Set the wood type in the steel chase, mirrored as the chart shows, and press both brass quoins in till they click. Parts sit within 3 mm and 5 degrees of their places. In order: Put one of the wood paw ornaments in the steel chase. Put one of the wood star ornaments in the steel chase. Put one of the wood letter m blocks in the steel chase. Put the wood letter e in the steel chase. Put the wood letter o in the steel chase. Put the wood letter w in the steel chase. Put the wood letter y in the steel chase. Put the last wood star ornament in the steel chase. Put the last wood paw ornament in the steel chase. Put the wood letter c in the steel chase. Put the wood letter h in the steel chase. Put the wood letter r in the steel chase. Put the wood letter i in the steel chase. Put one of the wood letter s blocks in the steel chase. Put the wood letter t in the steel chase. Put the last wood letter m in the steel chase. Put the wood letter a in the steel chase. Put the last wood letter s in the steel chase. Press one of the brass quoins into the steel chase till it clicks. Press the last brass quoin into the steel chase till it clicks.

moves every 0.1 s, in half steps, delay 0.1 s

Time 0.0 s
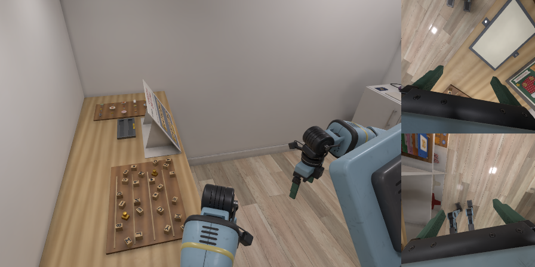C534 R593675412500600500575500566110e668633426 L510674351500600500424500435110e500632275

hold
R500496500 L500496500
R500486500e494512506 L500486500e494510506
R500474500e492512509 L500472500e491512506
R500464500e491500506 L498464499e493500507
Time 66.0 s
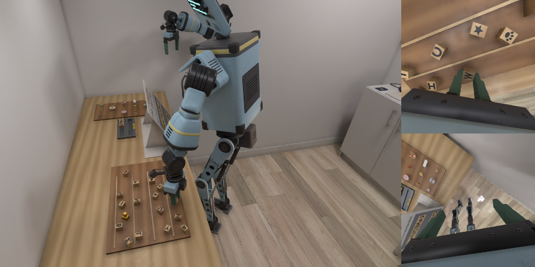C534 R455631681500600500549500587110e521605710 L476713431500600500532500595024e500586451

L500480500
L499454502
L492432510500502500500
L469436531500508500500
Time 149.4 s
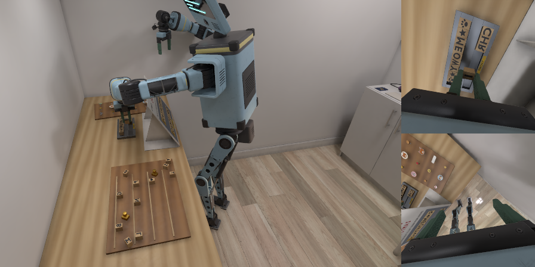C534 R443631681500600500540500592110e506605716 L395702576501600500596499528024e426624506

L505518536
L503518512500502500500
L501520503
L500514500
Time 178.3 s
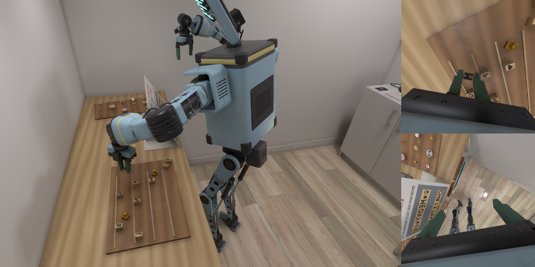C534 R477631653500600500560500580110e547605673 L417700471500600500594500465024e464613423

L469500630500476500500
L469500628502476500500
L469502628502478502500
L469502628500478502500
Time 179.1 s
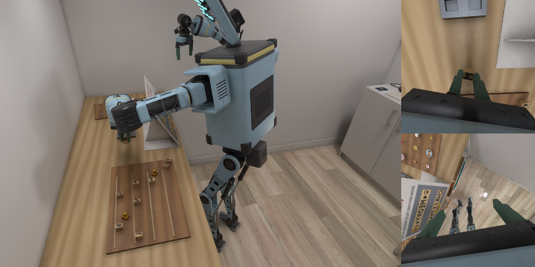C534 R477631653500600500560500580110e547605673 L405700525500600500600500497024e432624455

L471506629500478502500
L473508627502480500500
L486514618502482500500
L502522601500482502500
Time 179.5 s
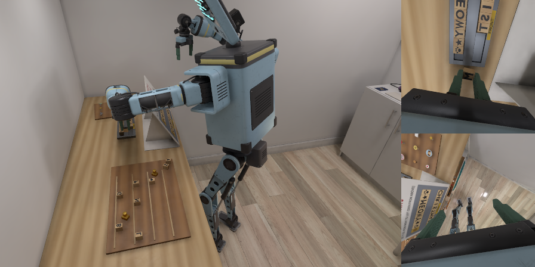C534 R477631653500600500560500580110e547605673 L398701558501600500599499516024e421629488

L507522569500488502500
L504516536502494502500
L501508513502498500500
hold
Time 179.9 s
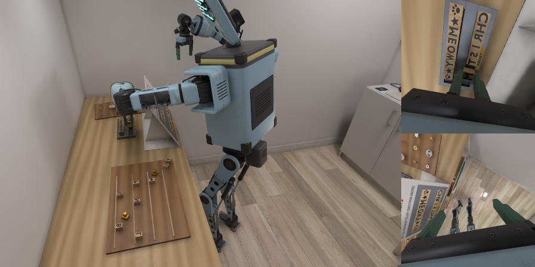C534 R477631653500600500560500580110e547605673 L399705571500600500597500523024e421632498

L500502498
hold
hold
hold
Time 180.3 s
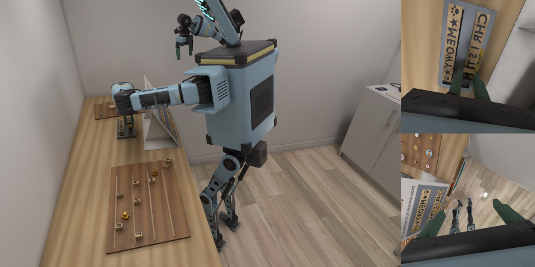C534 R477631653500600500560500580110e547605673 L399706571500600500597500523024e421632498

L502504502
L503510505
L502514502
L500516500
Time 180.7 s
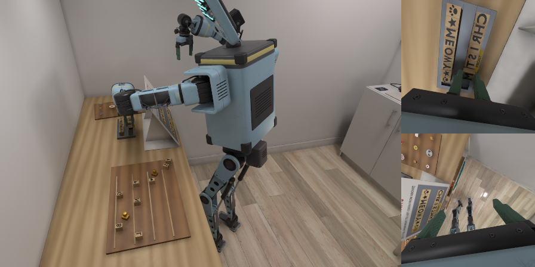C534 R477631653500600500560500580110e547605673 L400707571500600500597500523024e422633499

L500518500
L500518500
L500516500
L500514502
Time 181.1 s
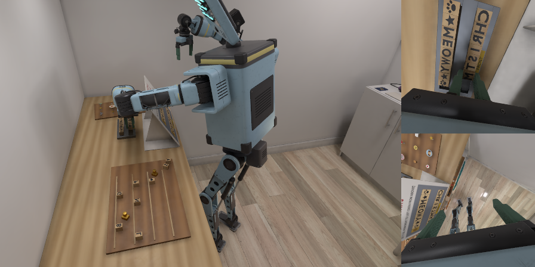C534 R477631653500600500560500580110e547605673 L400711571500600500597500523024e422635499

hold
L500502502
hold
hold
L500502500500500500512
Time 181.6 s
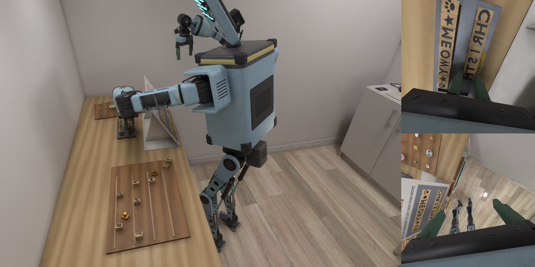C534 R477631653500600500560500580110e547605673 L400712572500600500597500523024e422636500

hold
L500500500
hold
L500498500
L500492500
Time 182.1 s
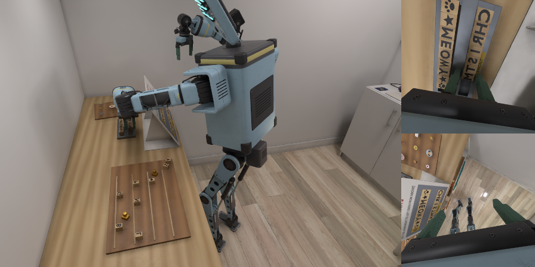C534 R477631653500600500560500580110e547605673 L400712572500600500597500523036e422636500

L500482500
L501456496500496500500
L501436486500488500500
L505446450500466500500
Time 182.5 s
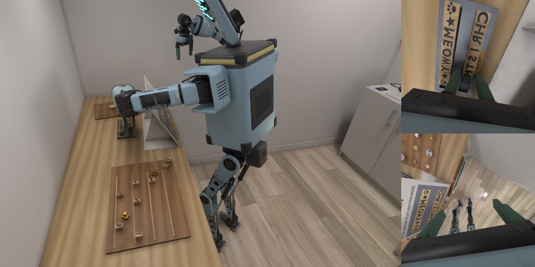C534 R477631653500600500560500580110e547605673 L400708571500600500597500524036e422633499

L514470411500440500500e504476411
L518488393500428500500e511480396
L518496391500428500500
L521502388498426498500
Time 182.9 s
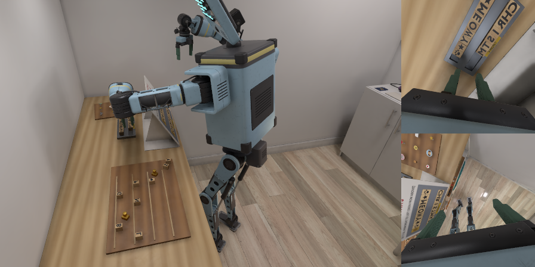C534 R477631653500600500560500580110e547605673 L402699552499600500576500565036e424627475

L520498392500426500500
L522498392500428500500
L524500391500428500500
L528500392500426500500
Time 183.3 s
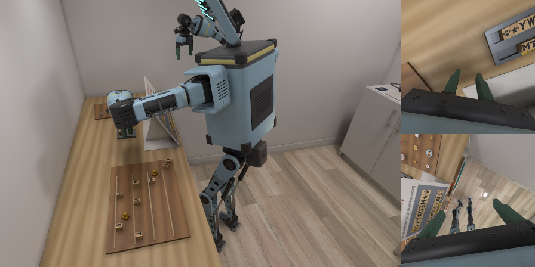C534 R477631653500600500560500580110e547605673 L407699527499600500529500596036e433624453

L534500393500426500500
L545498399500428500500
L558498406500428498500
L565500410500426498500
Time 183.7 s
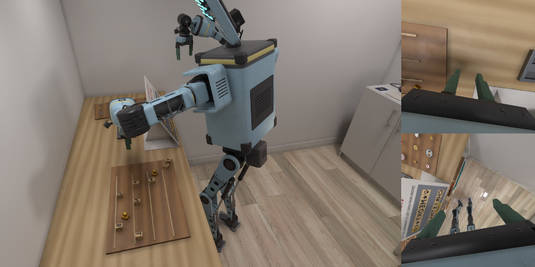C534 R477631653500600500560500580110e547605673 L414699507499600500480500598036e444620438

L567500411498426500500e584464435
L569500413498428500500e591468441
L570500415500428500500
L570500415500428500500
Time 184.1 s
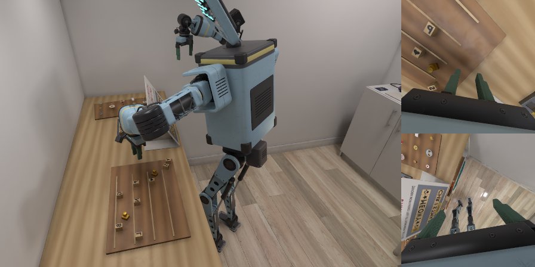C534 R477631653500600500560500580110e547605673 L429699487500600500431500572036e463612424

L571498413500428500500
L573498414500428500500e612462474
L572500418500428500500e615468483
L566500427500436500500e604470493
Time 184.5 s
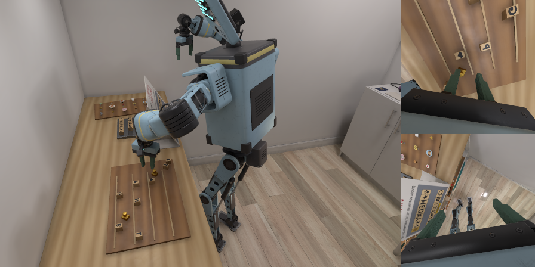C534 R477631653500600500560500580110e547605673 L446699465499600500402499517036e493601415

L557500439500446498500e588476499
L535500461500464500500
L517500479500482500500
L506500493
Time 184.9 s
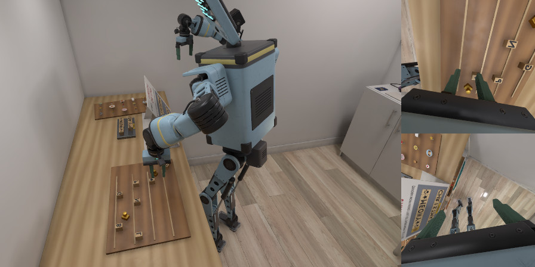C534 R477631653500600500560500580110e547605673 L456699454499600500401499483036e506598415

hold
hold
hold
B501498500
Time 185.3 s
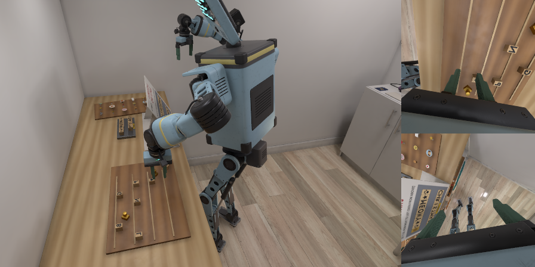C534 R477631653500600500560500580110e547605673 L457699453500600500402500481036e507598416

B504494500
B508488501
L501498504 B512481501
B516475501
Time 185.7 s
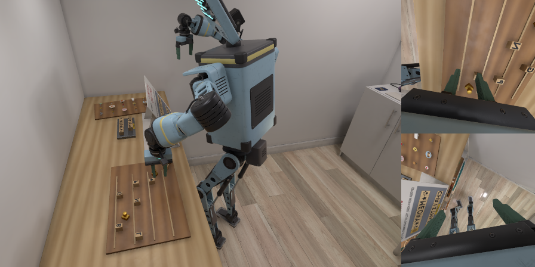C534 R477631658500600500560500580110e547605679 L458700458500600500402500481036e508598421

B519471502
B521469502
B522467502
B522467502
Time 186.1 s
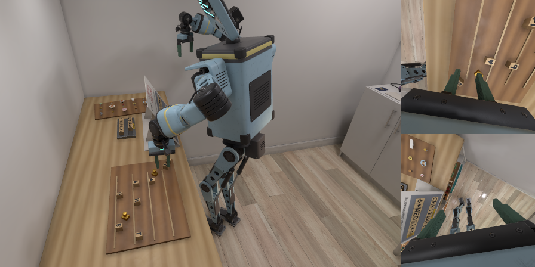C534 R478631675500600500559500581110e547605695 L459699475500600500402500480036e510598438

B521468502
B519470501
B517473501
B515478501
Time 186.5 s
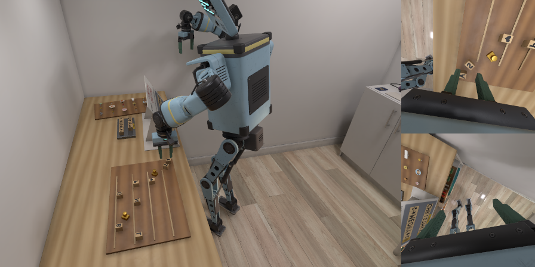C534 R479631691500600500559500581110e548605711 L461699491500600500402500480036e511598453

B512483501
B507489501
B503495501
hold
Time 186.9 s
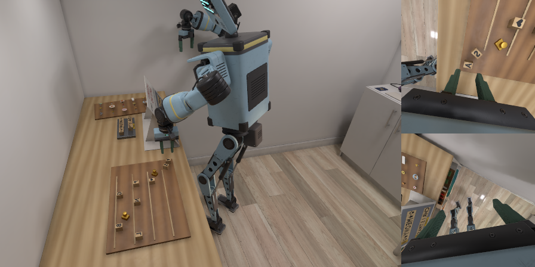C534 R478631698500600499559500581110e548605718 L461699497500600500402500480036e512598460

hold
hold
hold
hold
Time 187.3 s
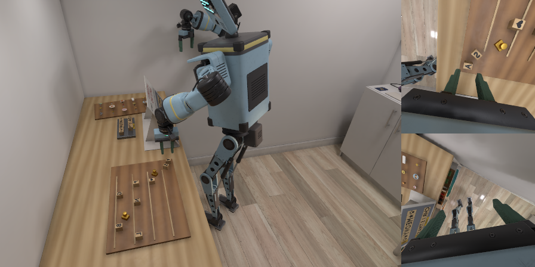C534 R478631697500600500559500581110e548605718 L462699496500600500402500480036e512598460

hold
hold
L501522496
L503544495
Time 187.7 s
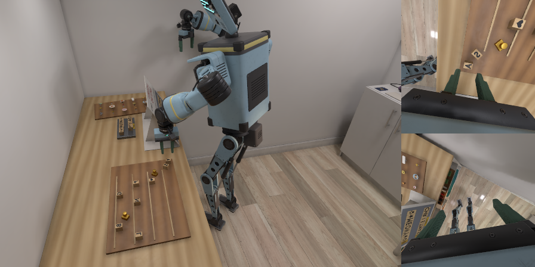C534 R478631697500600500559500581110e548605718 L462701496500600500402500480036e511598460

L501552494500498500500
L500548498
L500532500500500500500
L500516500
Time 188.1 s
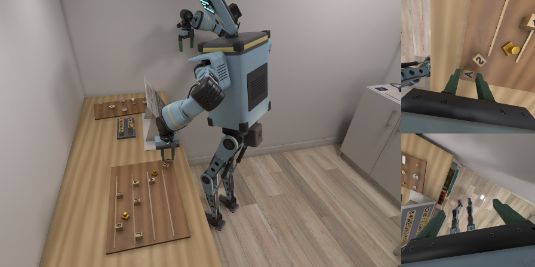C534 R478631697500600500559500581110e548605718 L462711496500600500402500479036e506603459

hold
hold
L500500500500500500482
hold
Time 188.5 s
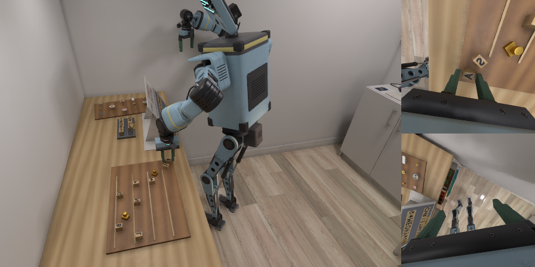C534 R478631697500600500559500581110e548605718 L462712496500600500402500479029e506604458

hold
hold
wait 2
L500484500
L498464500
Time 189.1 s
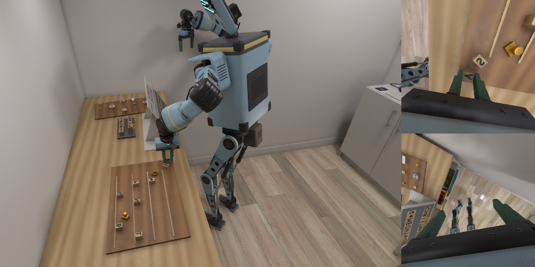C534 R478631697500600500559500581110e548605718 L462710496500600500402500479024e506603459

L491452496500506500500
L479450493500518500500e513474505
L448464483500542500500e483486502
L418484472498564500500e448498502
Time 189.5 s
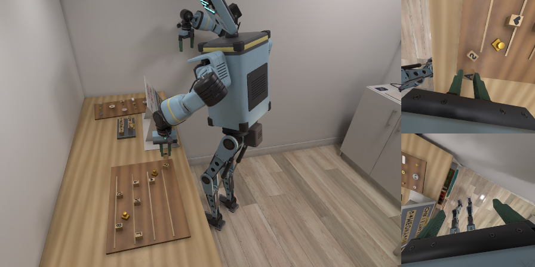C534 R479631697500600500559500581110e548605718 L456701494500600500400500496024e507598459

L396496477499578498500e425512503
L386500487500588498500e415524504
L383500509500590500500e409530509
L388500529500590502500e408534515
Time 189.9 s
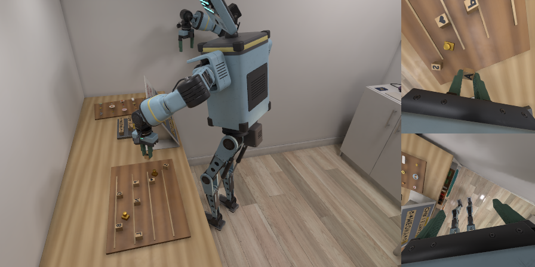C534 R478630697500600500559500581110e548604718 L432700492501600500417500556024e489602461

L397502551500592502500e408538523
L405500572500590500500e409538529
L423502589500590500500e413540535
L441500601500590502500
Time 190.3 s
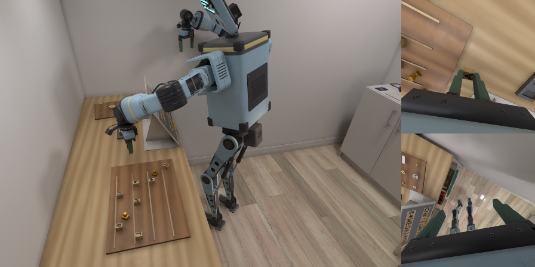C534 R478631697500600500559500581110e548604718 L411700507501600500472500596024e469611467

L457500609500590502500
L467500613500590500500
L470502616500590500500
L472502615500588500500
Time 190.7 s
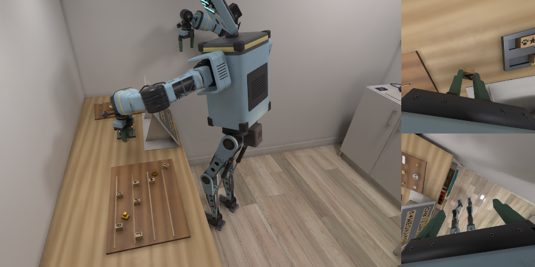C534 R478631697500600500559500581110e548605718 L403700532500600500541500591024e452618478

L475504613500588500500
L478508616500588500500
L493516607500582500500
L506520594500572500500e458520562
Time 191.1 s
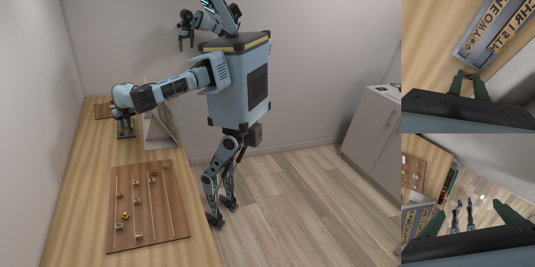C534 R478631697500600500559500581110e548605718 L399701554500600500585500553024e442624490

L509520564502550500500
L506514534502526500500
L503508511500510500500
hold
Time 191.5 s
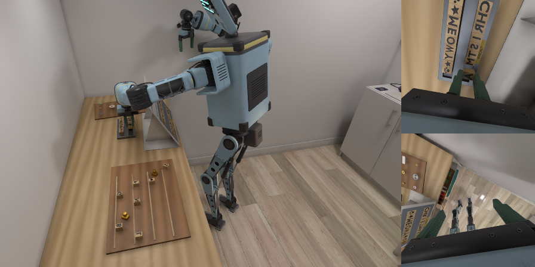C534 R478631697500600500559500581110e548605718 L401705566500600500597500523024e435627500

hold
hold
L498504501
L495510503
L498516501
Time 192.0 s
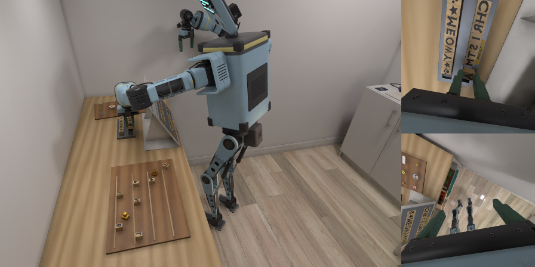C534 R478631697500600500559500581110e548605718 L401706567500600500597500523024e435627500

L500520500
L500522500
L500520500
L500514502
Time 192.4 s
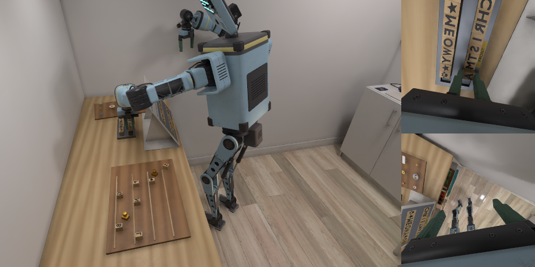C534 R478631697500600500559500581110e548605718 L400710567500600500597500523024e435629502

L500512502
L500508502
L500504502
hold
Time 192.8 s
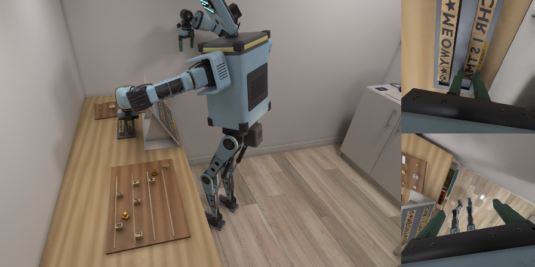C534 R479631697500600500559500581110e548605718 L400712567500600500597500523024e434630502

hold
L500500500
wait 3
L500500500500500500512
hold
